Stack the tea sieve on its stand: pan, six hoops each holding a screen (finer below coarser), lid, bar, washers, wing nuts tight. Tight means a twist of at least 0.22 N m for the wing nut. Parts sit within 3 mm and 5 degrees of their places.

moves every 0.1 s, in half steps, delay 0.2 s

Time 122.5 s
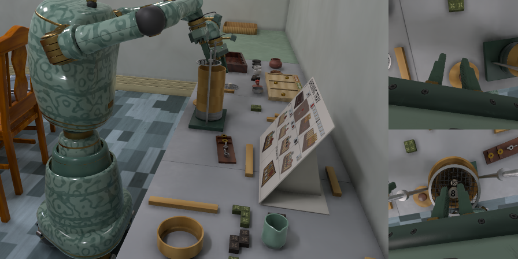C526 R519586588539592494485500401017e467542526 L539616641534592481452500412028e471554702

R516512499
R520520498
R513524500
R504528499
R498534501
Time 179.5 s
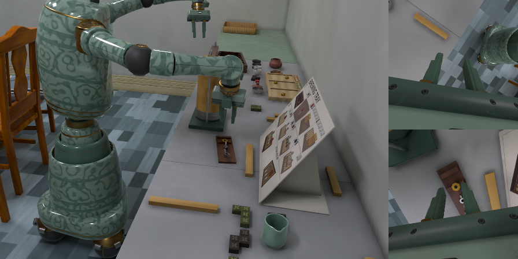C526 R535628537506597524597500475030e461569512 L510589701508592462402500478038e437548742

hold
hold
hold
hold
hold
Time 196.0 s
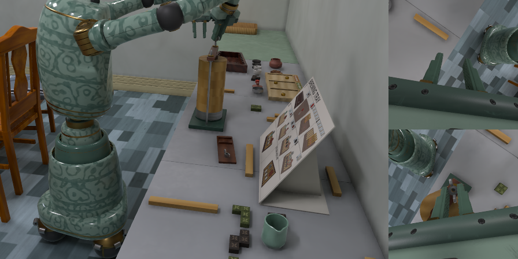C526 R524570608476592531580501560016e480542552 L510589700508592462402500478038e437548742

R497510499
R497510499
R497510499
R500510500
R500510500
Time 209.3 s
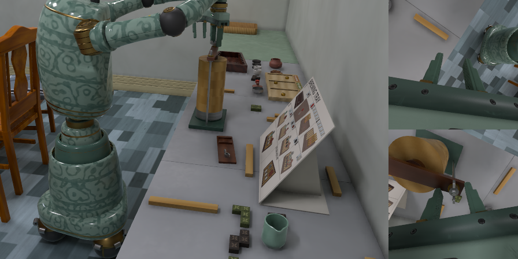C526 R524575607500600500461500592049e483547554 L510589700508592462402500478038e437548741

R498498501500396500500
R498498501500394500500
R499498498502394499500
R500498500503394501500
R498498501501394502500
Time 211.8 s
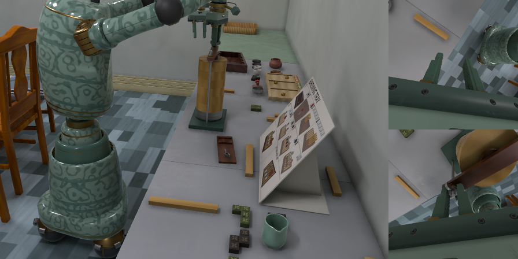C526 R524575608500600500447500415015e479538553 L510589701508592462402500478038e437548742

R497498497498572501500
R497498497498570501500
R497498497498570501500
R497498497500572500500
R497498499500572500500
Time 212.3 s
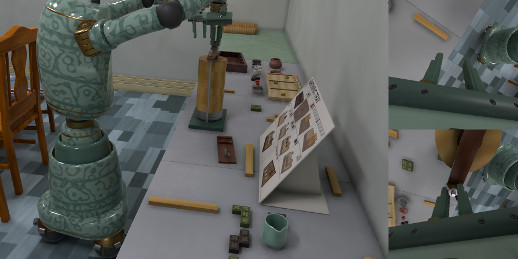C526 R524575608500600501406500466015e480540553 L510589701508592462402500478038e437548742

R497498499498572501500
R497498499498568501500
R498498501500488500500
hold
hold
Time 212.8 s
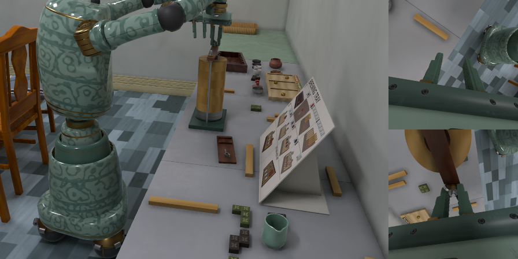C526 R524575608500600501404500527016e481542553 L510589700508592462402500478038e437548742

R498498501
hold
R498498501500502500500
R498498501500518500500
R498498501500532500500
R498498501500526500500
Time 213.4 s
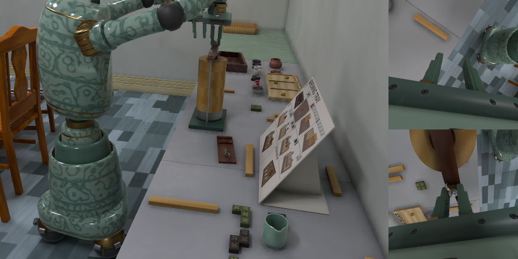C526 R524575608500600500401500513015e481542553 L510589700508592462402500478038e437548742

hold
hold
R498498501500504500515
hold
hold
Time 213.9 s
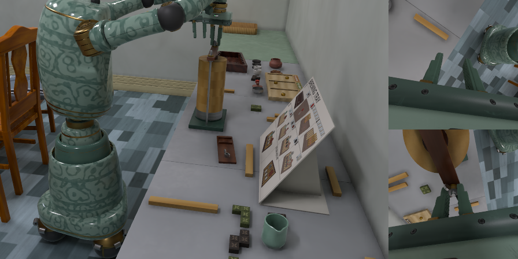C526 R524575608500600500403500526016e481542554 L510589700508592462402500478038e437548742

hold
R499496498
R499478498
R499460498
R501456491
R507466475
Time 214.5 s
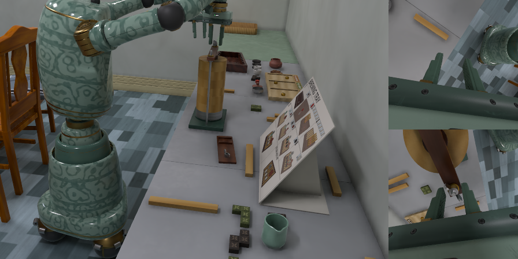C526 R524574608500600500404499527031e481541554 L510589700508592462402500478038e437548742

R517476444500498500500
R529484415502496499500
R534492398502492499500
R534502392500488500500
R532514393497484499500
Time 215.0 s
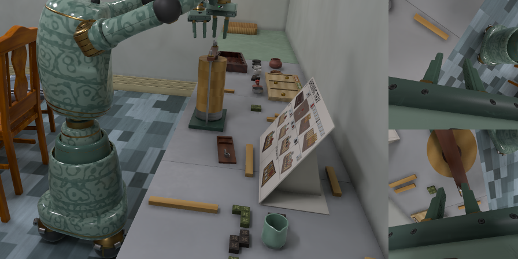C526 R528566597500600501403500526031e478536551 L510589700508592462402500478038e437548742

R529528396497482499500
R523550404500482500500
R518568412500482500500
R510580421500480500500
R503584425499480498500
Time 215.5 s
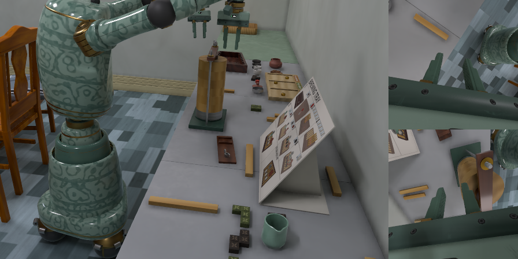C526 R536572570500600501401500512031e475539539 L510589700508592462402500478038e437548742

R497584425499478498500
R494584424500478500500
R494584424500478500500
R494584422500480500500
R492582423500480500500
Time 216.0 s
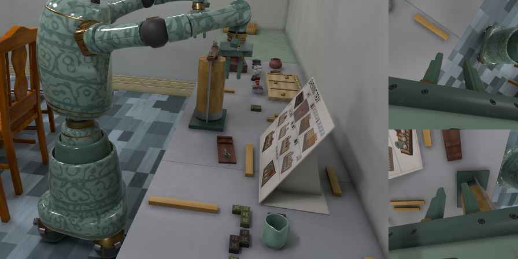C526 R537594549500600501400500493031e470551524 L510589700508592462402500478038e437548742

R491580421500480500500
R489580421499482498500
R489580421499482498500
R489580421500484500500
R490576425500486500500
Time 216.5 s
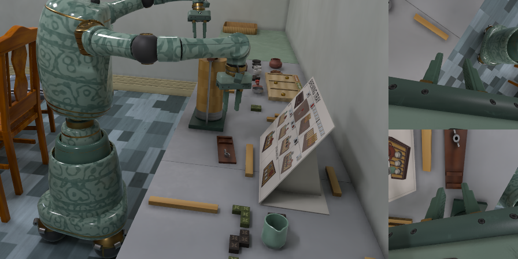C526 R536616529500600501403500475031e465562515 L510589700508592462402500478038e437548742

R493562441499490498500
R495542458499494498500
R497520478
R498506492
hold
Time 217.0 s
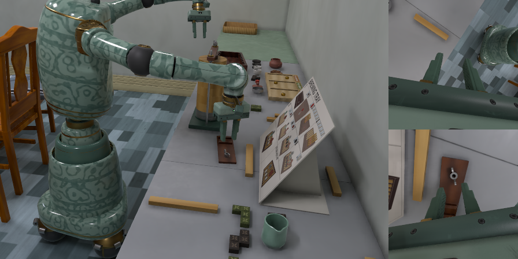C526 R534634512500600501407500464031e462569513 L510589700508592462402500478038e437548742

hold
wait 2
R501498502
hold
R501498502
hold
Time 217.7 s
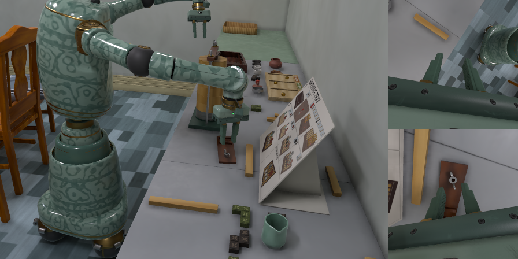C526 R534635511500600501407501464031e462570512 L510589700508592462402500478038e437548742

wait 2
R497516499498502501500
R497532499498504501500
R497548499
R499552498500502500500
R497544499
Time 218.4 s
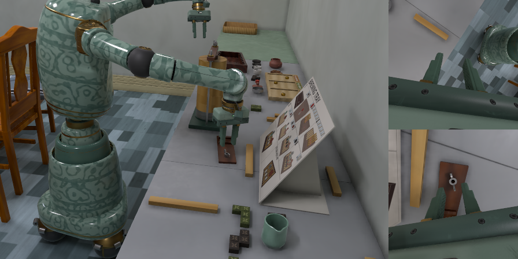C526 R534638511500600500406500465031e463571513 L510589700508592462402500478038e437548742

R498528501
R500512500
hold
hold
R497498499500500500470
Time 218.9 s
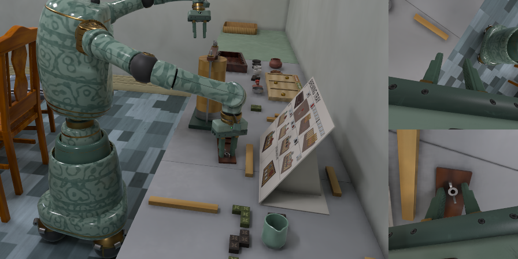C526 R534648511500600500406500466031e464575515 L510589700508592462402500478038e437548742

hold
hold
R500500500
hold
hold
hold
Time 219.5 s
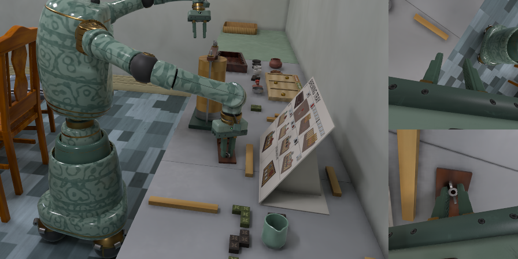C526 R534648511500600500406500466016e464575515 L510589700508592462402500478038e437548742

hold
R498478501
R499454503500498500500
R498424507500490500500
R495404516500480500500
R493394525500470500500
R492396532501466502500
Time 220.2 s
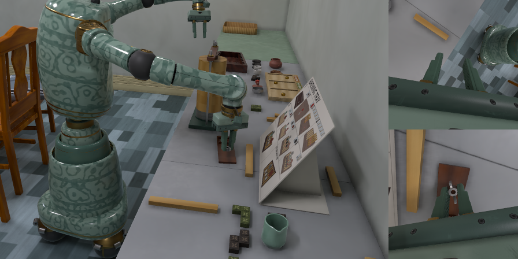C526 R534639511500600500407500463016e463572513 L510589700508592462402500478038e437548742

R491398537501464502500
R490402539501464502500
R490406539500462500500
R490410539500462500500
R490414539501462502500
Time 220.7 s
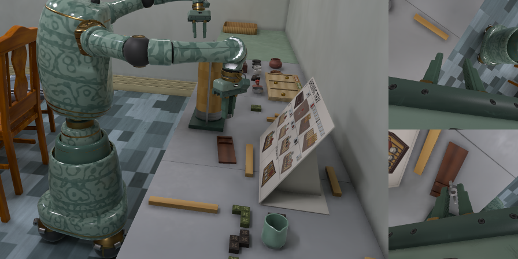C526 R532613520500600500422500437016e460561511 L510589700508592462402500478038e437548742

R490416539503462501500
R488418542501462502500
R486420542500462500500
R486420547500462500500
R483422552500462500500
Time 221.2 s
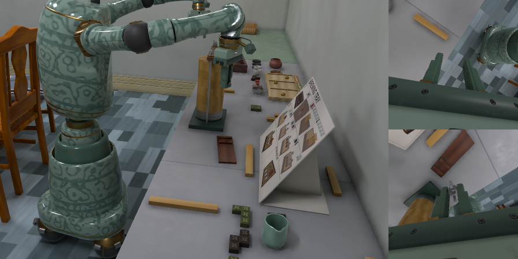C526 R529590530500600500448500414016e460551513 L510589700508592462402500478038e437548742

R479426559501462502500
R475432567501462502500
R471444579500464500500
R466458589502464499500
R463482592503466501500
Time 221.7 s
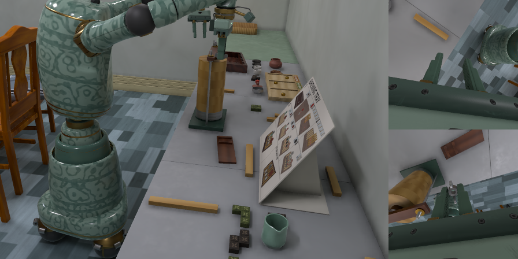C526 R524570545500600499481499402016e461539519 L510589700508592462402500478038e437548742

R462502590501472502500
R471514573501480502500
R479516551502486499500
R487512525
R494504508502498499500
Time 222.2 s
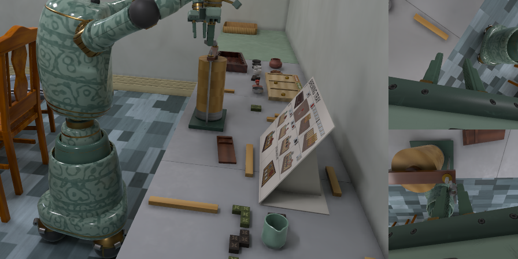C526 R515566567500600499509499400016e463536524 L510589700508592462402500478038e437548742

hold
hold
R499500498
R503502497
R507502496
R509502495
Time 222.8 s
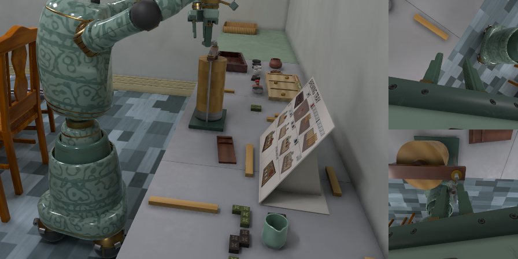C526 R514568570500600500512500401016e464537524 L510589700508592462402500478038e437548742

R509502495
R509504495
R509504495
R509506495
R507506496
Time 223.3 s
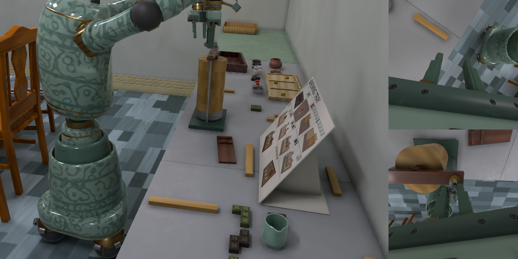C526 R516569569500600500512500401016e465537524 L510589700508592462402500478038e437548742

R503508497
R499508498
R498512501
R500512500
R500510500
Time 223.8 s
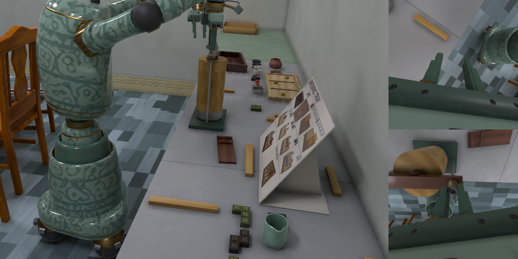C526 R518571568500600500512500401016e465538524 L510589700508592462402500478038e437548742

R500510500
R500512500
R500512500
R500510500500510500500
R500500500500500500500
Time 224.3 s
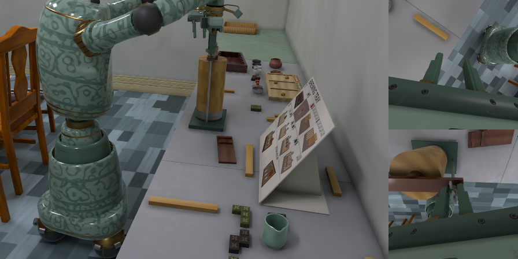C526 R518574568500600500512500401016e466540523 L510589700508592462402500478038e437548742

hold
hold
hold
hold
hold
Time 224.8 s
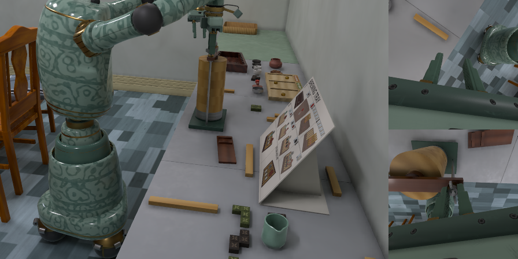C526 R518574568500600500512500401016e465540523 L510589700508592462402500478038e437548742

R500496500500500500540
R502492499500500500540
R500486500500500500530
R498484501
R490488514
R479494526
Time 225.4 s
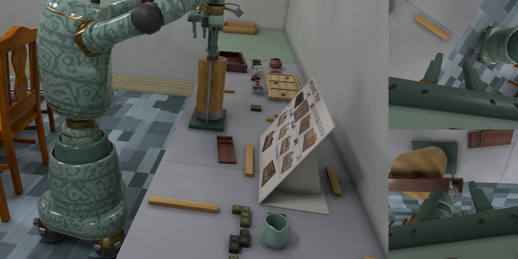C526 R518573568500600500512500401057e466539524 L510589700508592462402500478038e437548742

R472498524
R470498518
R475500521
R485500526
R496500533
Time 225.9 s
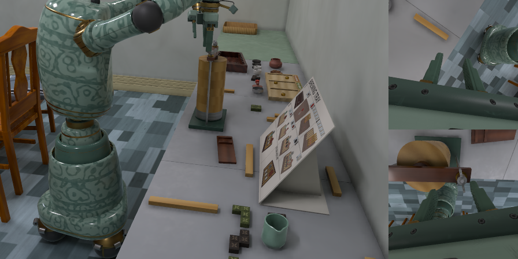C526 R513571573500600500512500401060e465539524 L510589700508592462402500478038e437548742

R503498535
R514498529
R526500517
R532500508
R535500503
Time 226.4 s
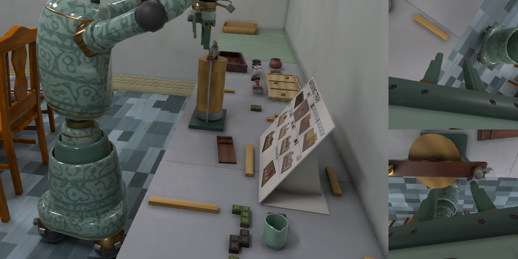C526 R513571580500600500511500401061e468538528 L510589700508592462402500478038e437548742

R535500497
R530500490
R520500479
R509500470
R499500465
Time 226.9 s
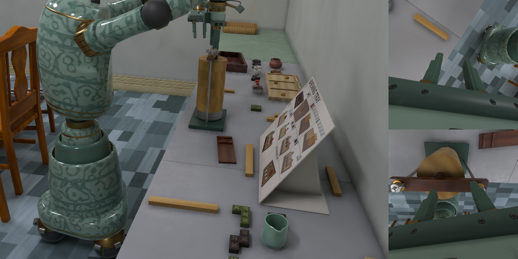C526 R521571581500600500512500401060e471537533 L510589701508592462402500478038e437548742

R493500466
R481498475
R470498485
R463498491
R463498495
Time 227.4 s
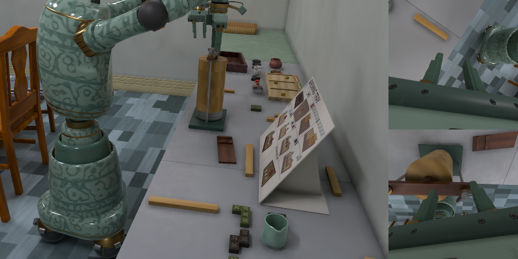C526 R521572573500600500512500401060e468538529 L510589700508592462402500478038e437548742

R463498504
R469498514
R478498524
R489500531
R498500534
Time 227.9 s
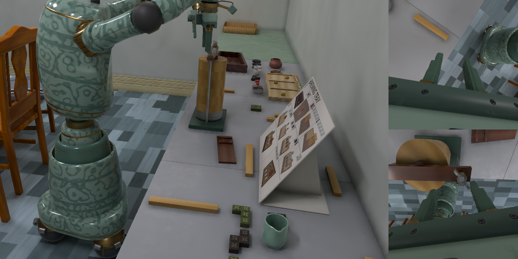C526 R513572573501600500512500401060e465539524 L510589700508592462402500478038e437548742

R509500533
R521500525
R530498514
R533498506
R535500503
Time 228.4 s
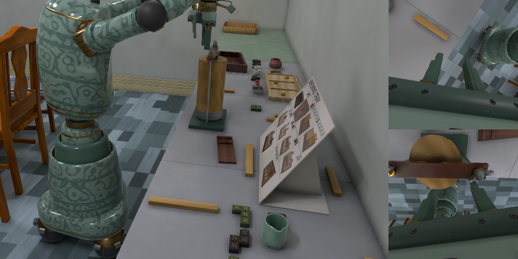C526 R513572581500600500512500401060e468538529 L510589700508592462402500478038e437548742

R534500493
R528500482
R517498474
R506500467
R495500466
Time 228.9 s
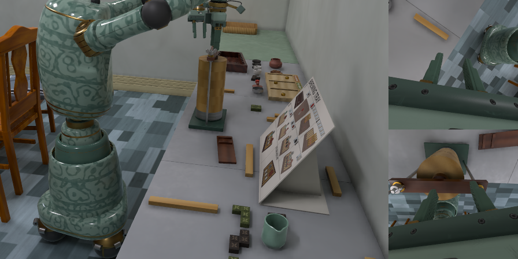C526 R522572580500600500512500401060e471537533 L510589701508592462402500478038e437548742

R486500469
R476498478
R467498488
R463498495
R462498500
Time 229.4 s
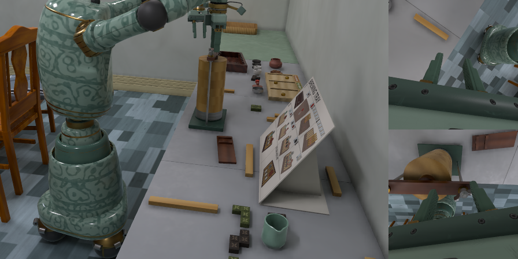C526 R521572573500600500512500401060e468538528 L510589700508592462402500478038e437548742

R467498509
R472498518
R482500529
R492500534
R504500532
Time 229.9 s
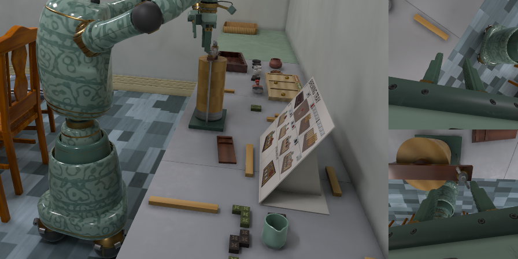C526 R512572574501600500512500401060e465539524 L510589700508592462402500478038e437548742

R516498529
R525498519
R531500511
R535500503
R535500499
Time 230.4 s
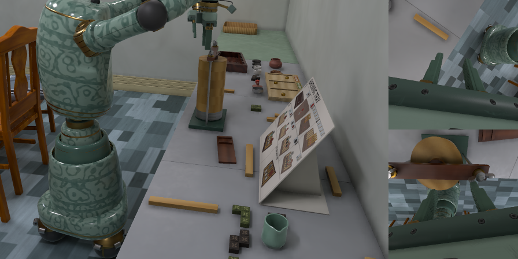C526 R514572581500600500512500401061e469538529 L510589700508592462402500478038e437548742

R530500490
R522500478
R511500469
R503498465
R493498466
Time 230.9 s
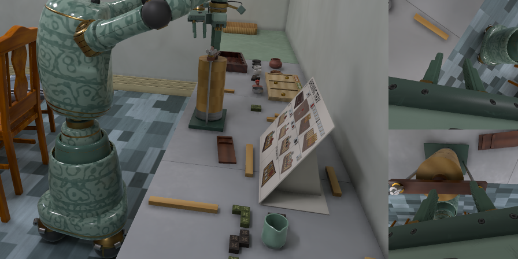C526 R522572580500600500512500401060e471537533 L510589701508592462402500478038e437548742

R481500473
R469500483
R464498493
R463498497
R463498502
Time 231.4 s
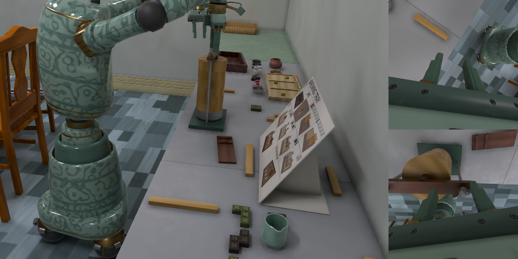C526 R520572573501600500512500401060e467538527 L510589700508592462402500478038e437548742

R468498512
R482498516
R515502489
R541506459501500502484
R534510462
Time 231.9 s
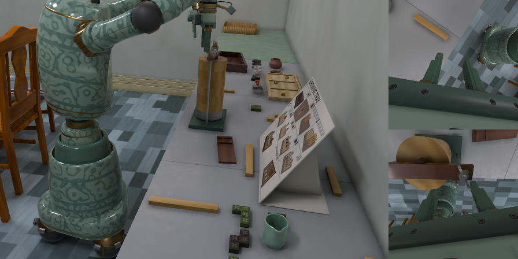C526 R512572574501600500512500401061e465539524 L510589700508592462402500478038e437548742

R512512484
R499508498
hold
hold
hold
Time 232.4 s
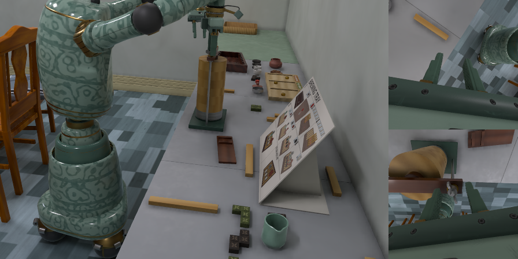C526 R518575568499600500512500401045e465540523 L510589700508592462402500478038e437548742

hold
R498498501500484500505
R498498501500464500500
R498500501500436500500
R497500499500414500500
R497498499502402499500
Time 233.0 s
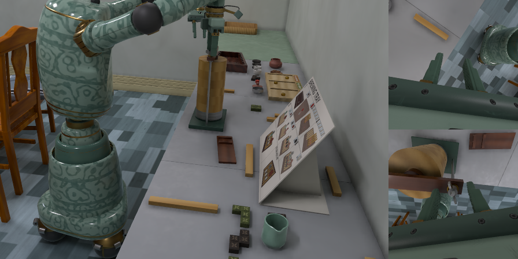C526 R518575568500600500524500403050e465540523 L510589700508592462402500478038e437548742

R498498501502400499500
R498498501501398502500
R500500500501398502500
R500498500502400499500
R497498499502400499500
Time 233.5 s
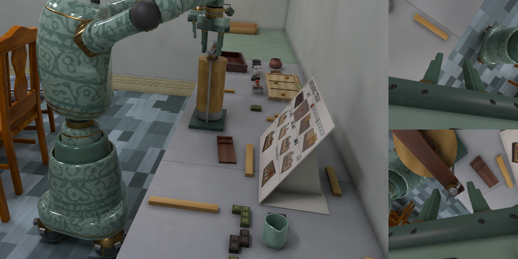C526 R518575568500600500589500455050e464537524 L510589700508592462402500478038e437548742

R497498499500400500500
R497498499501400502500
R500498500501398502500
R500500500502398499500
R498500501502398499500
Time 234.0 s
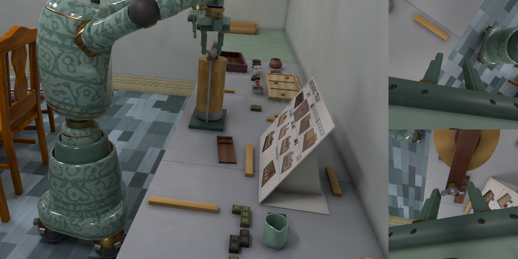C526 R518575568500600500590500543050e463535524 L510589700508592462402500478038e437548742

R497498499500406500460
R498498501500442500460
R498500501500486500460
R499500498500542500482
R499500498498588501500
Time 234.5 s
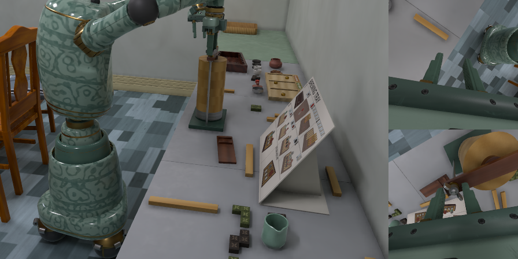C526 R518575568500600500531500595018e462533524 L510589700508592462402500478038e437548742

R499500498498610501500
R499500498500614500500
R499500498499614498500
R499500498497614499500
R500500500497612499500
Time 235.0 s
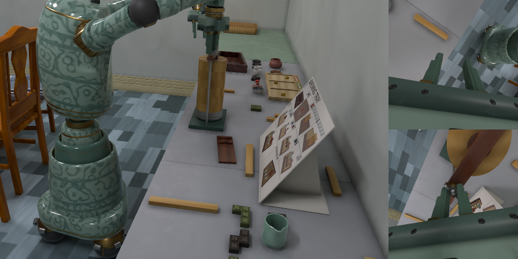C526 R518575568500600500586500551015e463535524 L510589700508592462402500478038e437548742

R500500500499612498500
R500500500499614498500
R500500500499614498500
R500500500497614499500
R500500500497612499500
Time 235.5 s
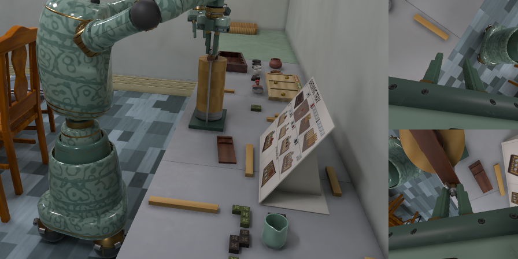C526 R518575568500600500588500453015e464537523 L510589700508592462402500478038e437548742

R500500500497612499500
R502500499499614498500
R502500499499614498500
R502500499497614499500
R501500497497612499500
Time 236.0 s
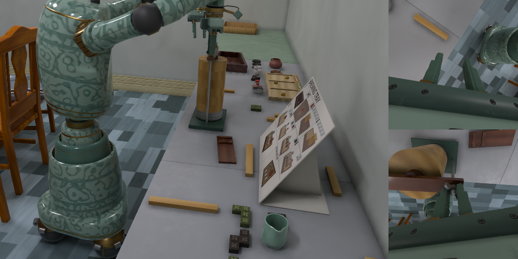C526 R518575568499600500505500400015e465540523 L510589700508592462402500478038e437548742

R501500497497612499500
R501500497497614499500
R501500497497614499500
R501500497497612499500
R499500498499612498500
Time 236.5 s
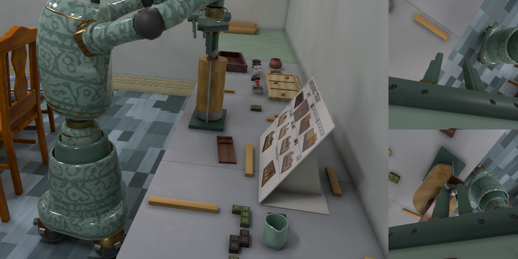C526 R518575568500600500417500444015e467544523 L510589701508592462402500478038e437548742

R499500498499614498500
R499500498497614499500e503506501
R499500498498614501500e501498502
R499500498500614500500
R499500498499612498500
